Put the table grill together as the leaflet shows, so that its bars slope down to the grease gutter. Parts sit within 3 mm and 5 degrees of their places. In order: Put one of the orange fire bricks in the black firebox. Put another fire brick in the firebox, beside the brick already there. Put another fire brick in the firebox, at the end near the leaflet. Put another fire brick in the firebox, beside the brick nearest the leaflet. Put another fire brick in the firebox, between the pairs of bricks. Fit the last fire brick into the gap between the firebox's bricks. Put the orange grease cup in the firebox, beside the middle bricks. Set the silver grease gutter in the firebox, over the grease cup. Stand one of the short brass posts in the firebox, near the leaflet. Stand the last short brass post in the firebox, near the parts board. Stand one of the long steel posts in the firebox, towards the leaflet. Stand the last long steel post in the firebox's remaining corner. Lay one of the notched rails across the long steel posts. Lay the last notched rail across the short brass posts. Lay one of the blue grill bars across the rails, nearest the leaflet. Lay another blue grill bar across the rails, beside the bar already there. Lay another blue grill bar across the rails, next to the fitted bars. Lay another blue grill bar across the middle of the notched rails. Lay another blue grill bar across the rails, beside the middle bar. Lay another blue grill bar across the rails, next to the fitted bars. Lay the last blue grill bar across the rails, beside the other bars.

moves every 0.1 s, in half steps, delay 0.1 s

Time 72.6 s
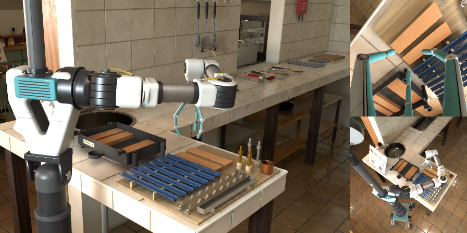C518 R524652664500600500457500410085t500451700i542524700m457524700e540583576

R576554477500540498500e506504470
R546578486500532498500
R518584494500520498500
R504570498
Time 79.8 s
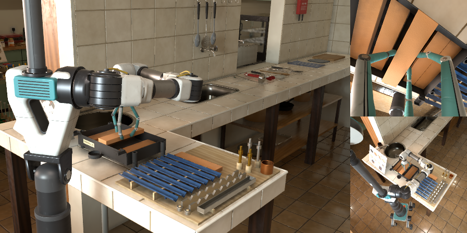C518 R446662677499600500574500433058t500455699i526517698m474517698e514590620

R492542504
R484528512t500518497i492488497m508488497
R478514516t500518497i492489497m508489497
R474502518
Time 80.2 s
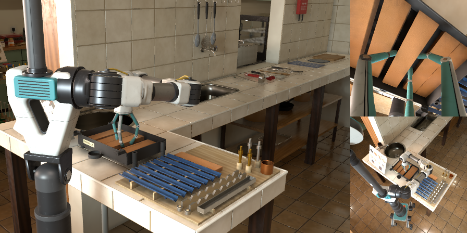C518 R445671678500600500574500433057t500457699i524520698m476520698e512594620

R476496516
R480494512
R490496504
R502498496
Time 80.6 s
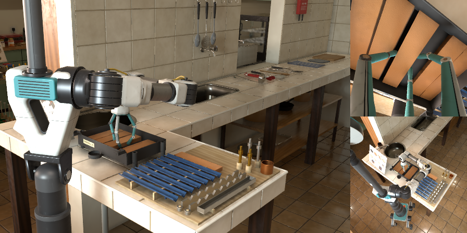C518 R441672681500600500574500433057t500458699i524520698m476520698e509595623

R504498492
hold
hold
hold
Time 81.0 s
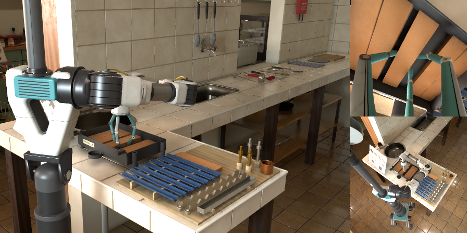C518 R442672681499600500574501433057t500457699i524520698m476520698e509595623

hold
hold
R500494498
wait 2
R498498498t500509499i496494499m504494499
Rt500499500i499500500m500500501
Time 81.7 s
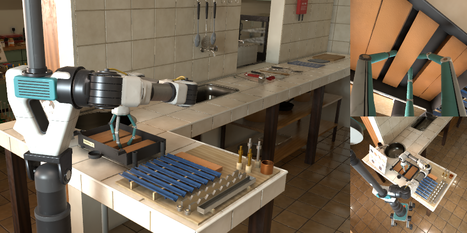C518 R442672681500600500574500433057t500457699i524520698m476520698e510595623

Ri501500500m499500500
Rt500499500i502500500m498500500
Rt500499500i503500500m498501500
Rt500498500i503501500m497501500
Rt500493500i513504500m487504500
Rt500495500i515503501m487503501
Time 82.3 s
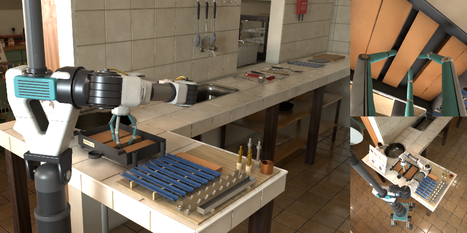C518 R442672681499600500574501433063t500454700i526522698m474522698e510595623

Rt500498500i510501501m490501501
R496498498500500498500
hold
Rt500498500i500499500m499499500
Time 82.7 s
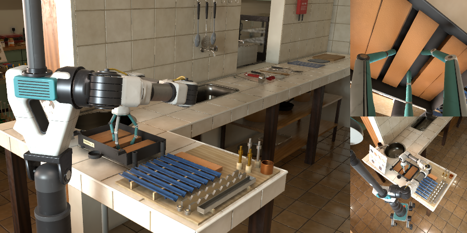C518 R442672680500600500574501433081t500452699i540524699m461524699e510595623

hold
hold
R500496496506500506500
R502494494512500514500t500497500
R504492492518500520500
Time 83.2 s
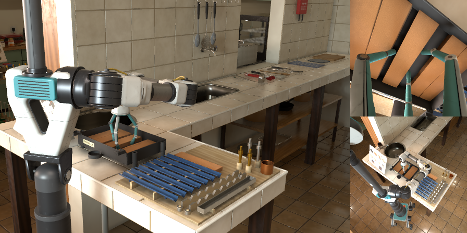C518 R442672680499600501574501433081t500452699i540523699m460523699e510595622

R504492492520500522500
R504494492520500522500t500501500
R504492494518500520500t500503500
R502494496516500518500t500505500
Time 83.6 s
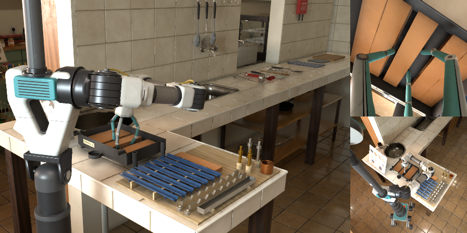C518 R442671680487598512573517434083t500449699i540523699m460523699e518597613

R496494498512500514500
R490498504
R482498510
R478498516
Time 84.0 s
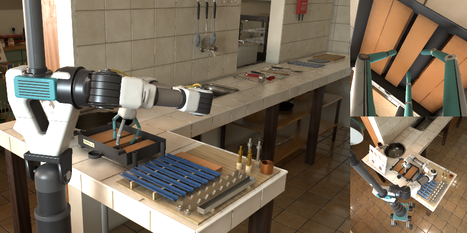C518 R442671680479596519571529436080t500454699i540524699m460524699e523598607

R478498516
R484498510
R492498504
Ri501498500
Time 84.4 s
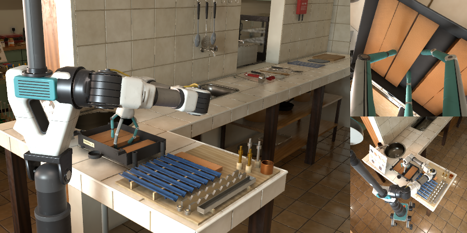C518 R439671683478596519571529436080t500454699i540524699m460524699e520599610

Rm499498500
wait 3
R496498500
R494498500i500498500
hold
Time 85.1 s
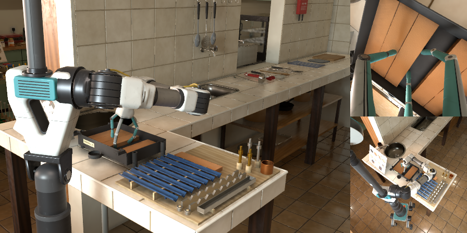C518 R439671683478596520571529436080t500454699i540524699m460523699e520599610

Rm500498500
R496498500i500498501
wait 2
R496466500500496500500i500497500
R500432498502492500500
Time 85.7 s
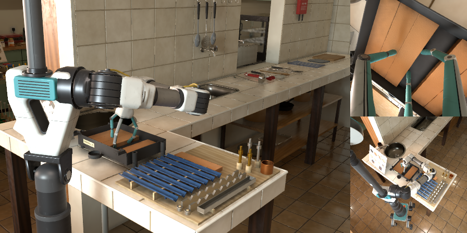C518 R439671684478596520571529436080t500454699i540524700m460523699e520599610

R510400494502486498500
R524396488504478496500t500497500i503499499m498502500
R552420478504468494500i502503499
R576454471504460494500
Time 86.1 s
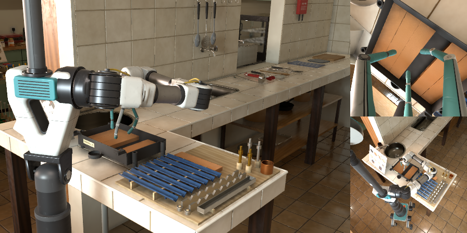C518 R440657683478596519576529442080t500453699i541521700m459522699e522593610

R592482465504456494500m499501500
R598494465504456492500i500501500e547484426
R598496465504456492500
R598496465504456490500
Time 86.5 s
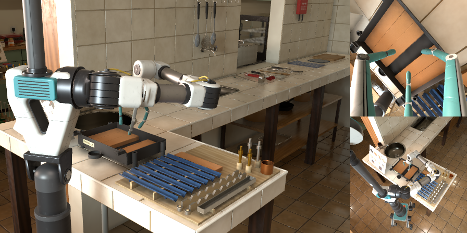C518 R455652678477596516589528463085t500451699i542524699m457524699e530590599

R598498463502456490500
R598498463502456490500
R596498465502456490500
R596498465502454490500
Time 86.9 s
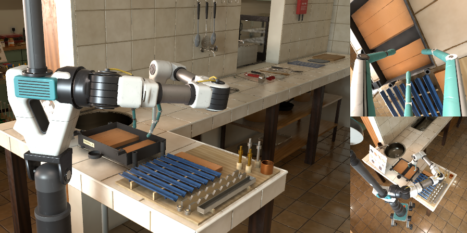C518 R473652671478597513597523488085t500451699i542524699m457524699e536587587

R596498465502454488500
R598498463500456488500
R598496463500456488500
R598496463500456488500
